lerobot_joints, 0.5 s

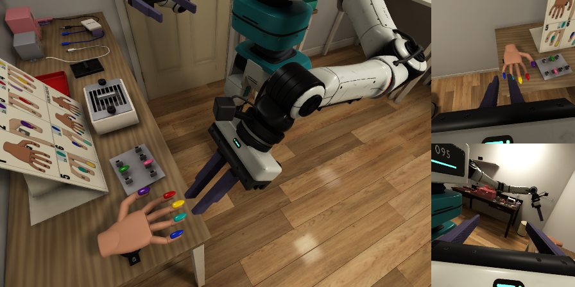R joints 29 33 -15 103 -59 84 -65, 394 -64 308, -20 97 -13, 97 21 9, 128. L joints 60 57 -47 73 -109 65 -1, 662 438 194, 59 -11 -80, -17 -99 2, 24. Torso joints 385. Base. Camera 758 604 598, -40 -49 -77, -80 60 3
{"right_j1.pos": 28.5, "right_j2.pos": 33.2, "right_j3.pos": -15.3, "right_j4.pos": 102.8, "right_j5.pos": -59.2, "right_j6.pos": 84.1, "right_j7.pos": -64.8, "right_grip.pos": 100, "left_j1.pos": 60.0, "left_j2.pos": 56.5, "left_j3.pos": -46.7, "left_j4.pos": 73.2, "left_j5.pos": -109.1, "left_j6.pos": 64.8, "left_j7.pos": -1.3, "left_grip.pos": 18, "t1.pos": 384.8, "forward.pos": 0.0, "left.pos": 0.0, "turn_left.pos": 0.0}

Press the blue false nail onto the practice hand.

{"done": true}
